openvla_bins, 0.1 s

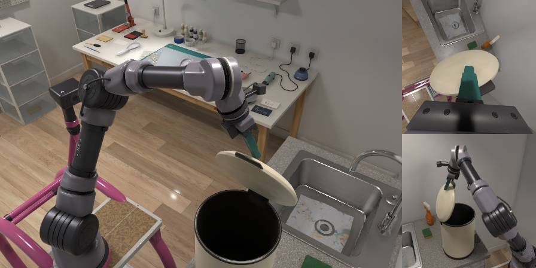R 139 49 865, 42 68 60, 45 43 -79, 0. Camera 2072, 0 -76 -64

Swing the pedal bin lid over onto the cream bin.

119 143 125 129 133 132 1
